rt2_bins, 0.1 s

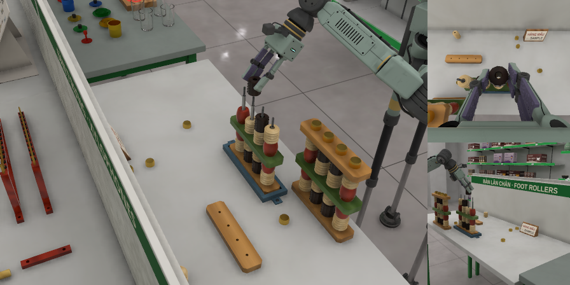R 735 -195 304, 63 -12 -77, -19 -98 0, 37. Base. Camera 1487 627 1021, -46 -61 -64, -80 60 0

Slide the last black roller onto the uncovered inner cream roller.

0 129 129 121 128 128 126 195 128 128 128
